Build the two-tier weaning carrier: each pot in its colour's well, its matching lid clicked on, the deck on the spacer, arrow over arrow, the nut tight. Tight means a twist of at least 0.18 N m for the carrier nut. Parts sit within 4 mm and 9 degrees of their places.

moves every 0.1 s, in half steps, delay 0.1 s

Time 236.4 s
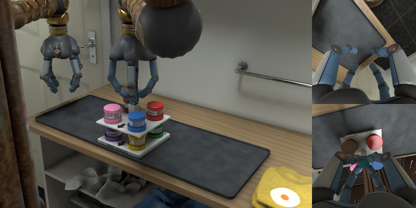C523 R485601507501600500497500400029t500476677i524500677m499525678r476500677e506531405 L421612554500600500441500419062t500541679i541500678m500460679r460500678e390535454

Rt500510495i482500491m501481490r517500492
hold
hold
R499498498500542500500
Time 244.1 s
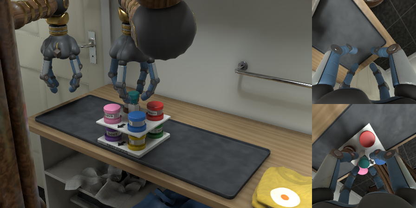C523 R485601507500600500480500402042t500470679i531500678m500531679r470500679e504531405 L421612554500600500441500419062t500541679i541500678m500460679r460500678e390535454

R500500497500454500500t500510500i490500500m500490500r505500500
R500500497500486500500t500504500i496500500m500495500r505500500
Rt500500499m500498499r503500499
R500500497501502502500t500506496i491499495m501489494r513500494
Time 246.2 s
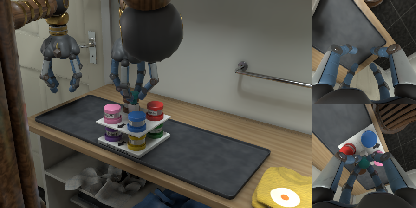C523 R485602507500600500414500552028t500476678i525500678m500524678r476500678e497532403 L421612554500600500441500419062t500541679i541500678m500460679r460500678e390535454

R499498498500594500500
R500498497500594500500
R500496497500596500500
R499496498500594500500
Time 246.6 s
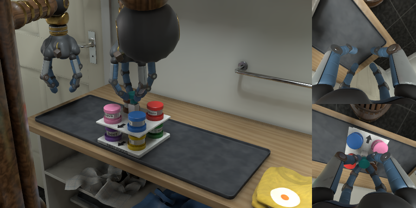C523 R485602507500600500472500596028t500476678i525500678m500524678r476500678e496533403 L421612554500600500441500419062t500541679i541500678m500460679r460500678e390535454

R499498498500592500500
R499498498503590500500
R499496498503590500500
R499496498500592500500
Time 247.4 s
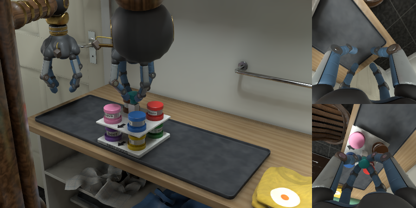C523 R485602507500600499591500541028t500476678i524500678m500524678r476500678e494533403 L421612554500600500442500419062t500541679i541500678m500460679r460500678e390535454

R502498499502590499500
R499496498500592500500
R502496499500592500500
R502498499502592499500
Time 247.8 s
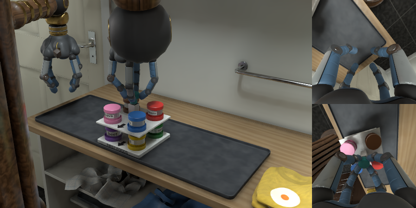C523 R485602507500600499596500472028t500476678i524500678m500524678r476500678e493533404 L421612554500600500442500419062t500541679i541500678m500460679r460500678e390535454

R500498497502592499500
R500496497502592499500
R502498499500592500500
R500498497500586500500
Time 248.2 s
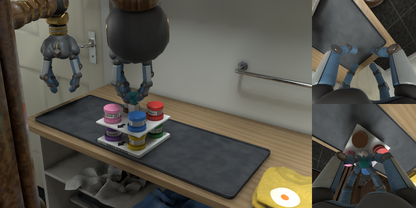C523 R485602507500600499554499416028t500476678i524500678m500524678r476500678e492533403 L421612554500600500442500419062t500541679i541500678m500460679r460500678e390535454

R500496497502554499500
R500498497500520500500
hold
hold
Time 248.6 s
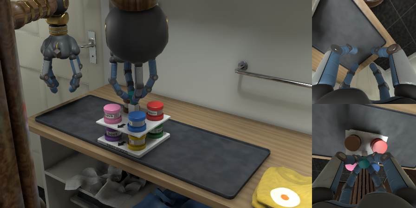C523 R485602507500600499531499405028t500476678i524500678m500524678r476500678e492533403 L421612554500600500441500419062t500541679i541500678m500460679r460500678e390535454

Rt500512494i482500490m500482490r519500489
Rt500504498i493500497m500493497r508500497
Rt500499500i501500500m500501500r499500500
R500498497502492499500t500499500i501500500m500501500r499500500
R500498497502460499500t500498500i501500500m500501500r498500500
R500498497500426500500t500498499i502500499m500502499r498500499e512498506
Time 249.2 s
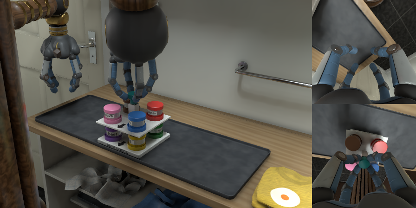C523 R485602507500600500551500414033t500474678i527501678m499527679r474499679e492533403 L421612554500600500441500419062t500541679i541500678m500460679r460500678e390535454

R500498497500410500500t500495500i505499500m501505500r494500500
R502500496500408500500t500492501i510499500m501509500r491500500
R499500496500408500500t500493501i508499501
R500498497500410500500t500495501m500505500
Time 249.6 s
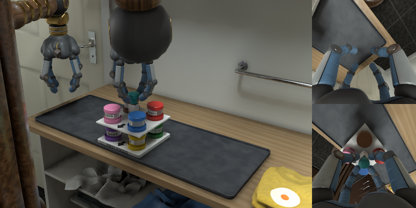C523 R485602507501600500592499460048t500467678i534500678m500534679r466500679e493533403 L421612554500600500441500419062t500541679i541500678m500460679r460500678e390535454

R500498497500410500500
R500498497500408500500
R500498497500408500500
R500498497500408500500
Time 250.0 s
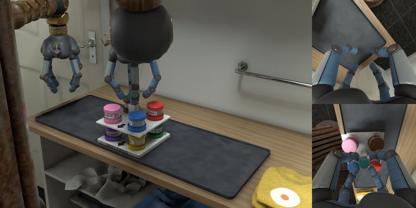C523 R485602507501600500595499530052t500465679i536500679m500536678r465500679e494533403 L421612554500600500441500419062t500541679i541500678m500460679r460500678e390535454

R500498497498408501500
R500500497498410501500
R500500497500410500500
R500498497502408499500
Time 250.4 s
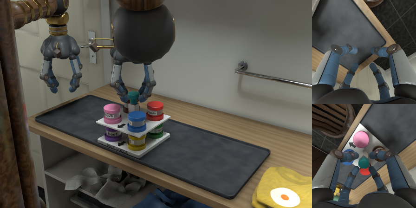C523 R485602507500600500553500585052t500465679i536500679m500536678r465500679e495533403 L421612554500600500441500419062t500541679i541500678m500460679r460500678e390535454

R502498499500408500500
R500498497500410500500
R500498497500410500500
R500498497500408500500
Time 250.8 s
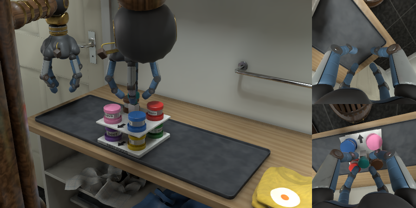C523 R485602507500600500484500599052t500465679i536500679m500536678r465500679e495533403 L421612554500600500441500419062t500541679i541500678m500460679r460500678e390535454

R500498497500408500500
R500498497500408500500e515498507
R500498497500408500500
R502500496500406500500
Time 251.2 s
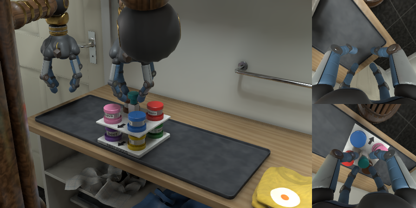C523 R485602507500600500423500564052t500465679i536500679m500536678r465500679e497532404 L421612554500600500441500419062t500541679i541500678m500460679r460500678e390535454

R500500497500404500500
R500498497500404500500
R500498497500404500500
R500498497500404500500
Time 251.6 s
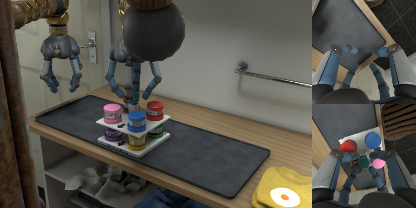C523 R485602507500600499401500484052t500465679i536500679m500536678r465500679e499532404 L421612554500600500441500419062t500541679i541500678m500460679r460500678e390535454

R500498497500406500500
R500498497500406500500
R502498496501404502500
R499500496501404502500t500501500i499500500r501500500e520496503
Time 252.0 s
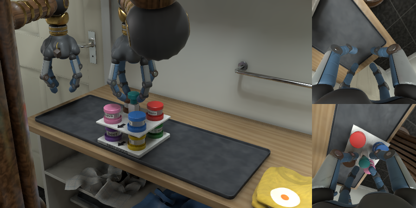C523 R485602507500600499431499428052t500465679i536500679m500536678r465500679e501532404 L421612554500600500441500419062t500541679i541500678m500460679r460500678e390535454

R499500496502404499500t500507500i494500500m500494500r507500500
R502498496500406500500t500512500i489500500m500489500r512500500
R500498497500430500500t500511500i488500500m500489500
R502498499500468500500t500506500i495500500m500495500r506500500
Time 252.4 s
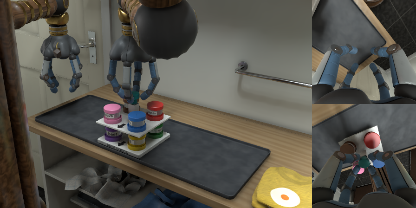C523 R485602507500600500490500400033t500474679i527500679m500528679r474499679e504531405 L421612554500600500441500419062t500541679i541500678m500460679r460500678e390534454

Rt500500499i496500500m500495500r501501500
R499500496501502502500t500505497i495500497m500495497r507500496
Rt500509495i489500494m500489494r513500493
Rt500512495i485500492m500485492r517500492
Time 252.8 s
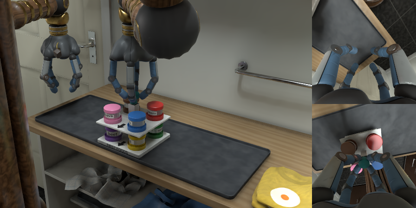C523 R485602507500600500493500400031t500475679i525500679m500526678r475499679e504531405 L421612554500600500441500419062t500541679i541500678m500460679r460500678e390535454

Rt500513494i483500491m500484492r518501491
Rt500514493i481500490m500482491r520500490
Ri482500490m500483491r519500490
R500498497500526500500t500513494i483500491r518500491
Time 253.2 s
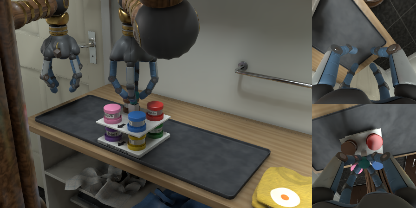C523 R485602507500600500493500400029t500476679i525500678m500525678r476500679e504531404 L421612554500600500442500419062t500541679i541500678m500460679r460500678e389534454

R500498497500566500500t500512494
R499498496500590500500
R499498496500596500500m499484492r517499491
R499498496500596500500
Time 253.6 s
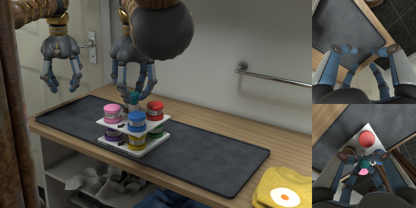C523 R485602507500600500436500423029t500476679i525499678m501525678r476500679e501532404 L421612554500600500441500419062t500541679i541500678m500460679r460500678e389535454

R499498496500596500500i484501492m498485492r516498492
R499498496500596500500t500511494
R498498497500596500500
R499498498498596501500
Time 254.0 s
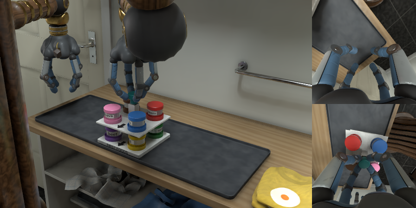C523 R485602507500600500401500487029t500476679i525499678m500525678r476500679e499532403 L421612554500600500441500419062t500541679i541500678m500460679r460500678e390534454

R499498498498596501500
R499498498500596500500t500513494i483501491m499484492r518499491
R499498498500596500500
R499498498500594500500
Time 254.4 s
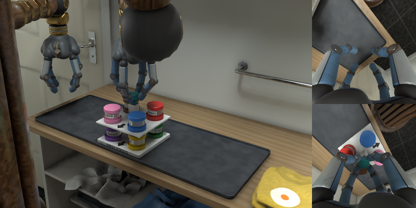C523 R485602507500600500424500565029t500476679i525499678m500525678r476500679e497532404 L421612554500600500441500419062t500541679i541500678m500460679r460500678e390534454

R499498498500592500500
R499498498500592500500
R499498498501592502500t500512494i484501492m498485493r517498492
R499498498503592500500
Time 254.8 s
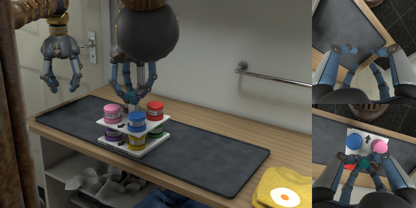C523 R485602507500600500477500597029t500476679i525500678m500525678r476500679e496532403 L421612554500600500441500419062t500541679i541500678m500460679r460500678e390534454

R499498498502592499500
R500498500500592500500
R500498500501592502500t500511495i486500493m499486493r516498492
R502498499501590502500
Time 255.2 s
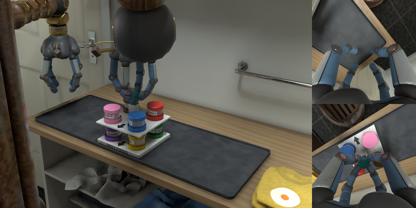C523 R485602507500600500547500588029t500476679i524500678m499525678r475499679e494533403 L421612554500600500442500419062t500541679i541500678m500460679r460500678e390534454

R502498499500590500500
R499498498502592499500m499487493r515498492
R500498497502592499500i487500493
R500498497501592502500t500510495m500488494
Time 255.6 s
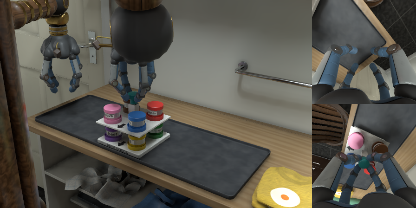C523 R485602507500600500593500537029t500476679i525500678m500525678r476499679e493533403 L421612554500600500442500419062t500541679i541500678m500460679r460500678e390534454

R502498499501592502500i487500494
R500498497502592499500
R500498497502592499500
R500498497500590500500
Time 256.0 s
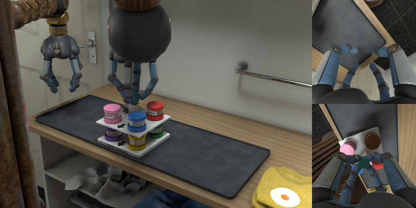C523 R485602507500600500594500466029t500476679i525500678m500525678r476500679e493533403 L421612554500600500442500419062t500541679i541500678m500460679r460500678e390534454

R500498497500590500500
R500498497500592500500
R500498497500592500500
R500498497500580500500
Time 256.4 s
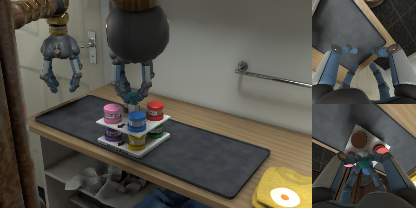C523 R485602507500600500549500413029t500476679i525500678m500525678r476500679e492533403 L421612554500600500441500419062t500541679i541500678m500460679r460500678e390534454

R500498497500544500500
hold
hold
R500498497499500498500i488500494m498488495r513498494
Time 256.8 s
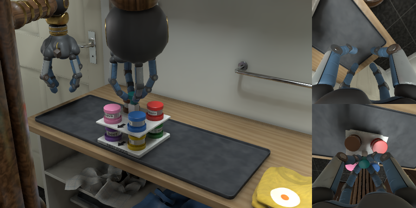C523 R485602507500600500532500405029t500476679i525500678m500525678r476500679e492533403 L421612554500600500441500419062t500541679i541500678m500460679r460500678e390534454

Rt500504498i494500497m499495497r506499497
Rt500499500i501500500m501500500r499500500
R500498497500492500500m500501500
R500498497501460502500t500498500i502500500m500501500r499500500
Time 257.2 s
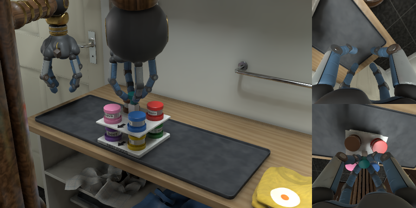C523 R485602507500600499534499406033t500475679i526500679m500527679r474500679e492533404 L421612554500600500441500419062t500541679i541500678m500460679r460500678e390534454

R500498497501426502500t500498500i502500500m500502500r498500500
R502500496502410499500t500496500i504500500m501504500r496500500e511500502
R502500496502408499500t500491500i509500500m500510500r491500500
R502498496500410500500i507500500m500508500
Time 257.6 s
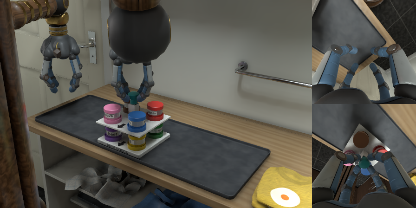C523 R485602507500600500583500444042t500470679i530500679m500531679r470500679e493533403 L421612554500600500441500419062t500541679i541500678m500460679r460500678e390535454

R499498498500410500500t500494500i505500500m500504500
R499498498500408500500m500501500
R500498497500408500500
R502498496500410500500
